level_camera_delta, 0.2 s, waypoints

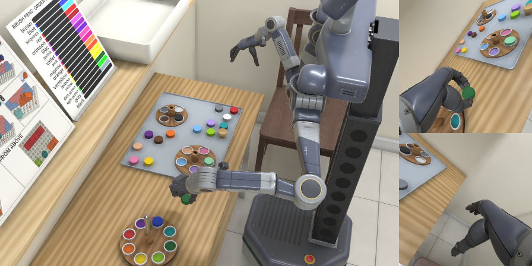R 210 1239 1746, 0 100 0, -95 0 31, 96, tips 15 -12 123, 21 106 124, 4 106 125, -13 107 122, -28 104 102. L -41 1270 990, 0 100 0, 67 0 -74, 27, tips 15 -26 124, 23 -68 125, 6 -69 125, -10 -43 56, -22 -42 51. Base. Camera 1357, 0 70 72, 100 0 0

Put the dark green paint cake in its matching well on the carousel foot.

R500500500500500500500 L487503446499500500485t501488497i499506499m500505499r500500500l500500500 B500500500
